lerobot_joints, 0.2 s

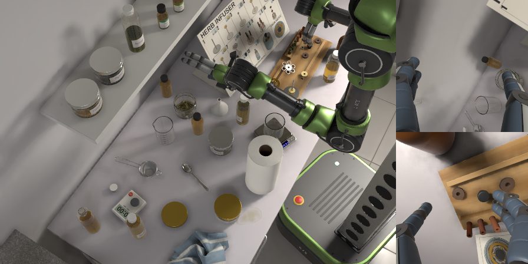R joints -10 9 73 -43 -94 -81, 484 -235 64, -9 -8 -99, -3 100 -8, 97, tips 0 -58 146, 12 56 147, -12 56 147. L joints 22 -10 122 21 -84 4, 550 334 305, 92 14 -36, -27 -43 -86, 126, tips 0 75 145, 12 -74 147, -12 -74 147. Torso joints 751. Base. Camera -200 951 1588, 39 -30 -87, -68 -74 -5
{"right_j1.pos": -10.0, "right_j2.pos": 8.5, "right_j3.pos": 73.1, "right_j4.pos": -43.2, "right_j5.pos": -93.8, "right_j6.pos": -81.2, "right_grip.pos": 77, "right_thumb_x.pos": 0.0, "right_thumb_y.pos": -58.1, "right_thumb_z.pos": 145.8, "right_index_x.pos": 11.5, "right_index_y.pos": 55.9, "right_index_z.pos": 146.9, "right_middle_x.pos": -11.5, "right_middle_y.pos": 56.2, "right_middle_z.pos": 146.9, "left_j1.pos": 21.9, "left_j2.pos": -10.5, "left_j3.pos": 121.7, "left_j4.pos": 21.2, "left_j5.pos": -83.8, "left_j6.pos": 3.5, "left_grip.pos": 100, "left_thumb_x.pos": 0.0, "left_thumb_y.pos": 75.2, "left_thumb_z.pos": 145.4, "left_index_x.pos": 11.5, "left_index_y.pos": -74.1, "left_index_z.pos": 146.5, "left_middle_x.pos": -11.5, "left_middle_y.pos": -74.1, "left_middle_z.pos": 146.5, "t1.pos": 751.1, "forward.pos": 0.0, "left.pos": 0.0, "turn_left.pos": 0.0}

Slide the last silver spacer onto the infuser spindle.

{"right_j1.pos": -10.7, "right_j2.pos": 8.4, "right_j3.pos": 73.7, "right_j4.pos": -42.9, "right_j5.pos": -93.1, "right_j6.pos": -83.1, "right_grip.pos": 61, "right_thumb_x.pos": 0.0, "right_thumb_y.pos": -47.1, "right_thumb_z.pos": 145.8, "right_index_x.pos": 11.5, "right_index_y.pos": 44.9, "right_index_z.pos": 146.9, "right_middle_x.pos": -11.5, "right_middle_y.pos": 45.2, "right_middle_z.pos": 146.9, "left_j1.pos": 21.9, "left_j2.pos": -10.5, "left_j3.pos": 121.6, "left_j4.pos": 21.2, "left_j5.pos": -83.8, "left_j6.pos": 3.5, "left_grip.pos": 100, "left_thumb_x.pos": 0.0, "left_thumb_y.pos": 75.2, "left_thumb_z.pos": 145.4, "left_index_x.pos": 11.5, "left_index_y.pos": -74.1, "left_index_z.pos": 146.5, "left_middle_x.pos": -11.5, "left_middle_y.pos": -74.1, "left_middle_z.pos": 146.5, "t1.pos": 751.1, "forward.pos": 0.1, "left.pos": -0.1, "turn_left.pos": 0.0}
